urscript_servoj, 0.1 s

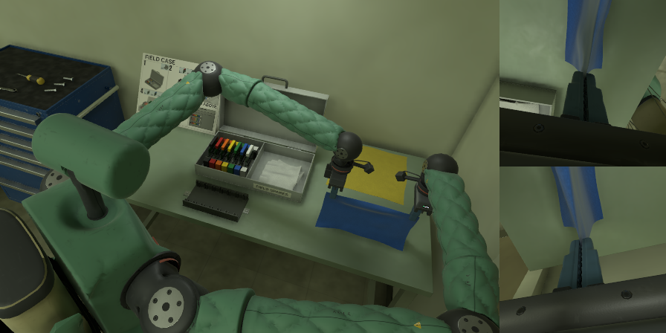R joints 113 58 -113 91 -79 86 96, 825 -470 985, 0 0 -100, 91 40 0, 2. L joints 107 5 -101 88 107 -81 14, 719 -235 985, 0 0 -100, -92 -40 0, 2. Torso joints 565. Base. Camera -61 -563 1835, 54 50 -68, 70 -71 3
servoj([1.9700, 1.0183, -1.9661, 1.5929, -1.3735, 1.5091, 1.6835]) # right
rq_move(250) # right
servoj([1.8704, 0.0873, -1.7687, 1.5444, 1.8694, -1.4052, 0.2487]) # left
rq_move(250) # left
set_torso([0.565])
set_base([0.000, 0.000, 0.0000])

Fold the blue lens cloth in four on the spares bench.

servoj([1.9865, 0.9989, -1.9530, 1.5790, -1.3568, 1.5355, 1.6447]) # right
rq_move(255) # right
servoj([1.8937, 0.0993, -1.7563, 1.5534, 1.8904, -1.4233, 0.2913]) # left
rq_move(255) # left
set_base([0.000, 0.000, 0.0002])
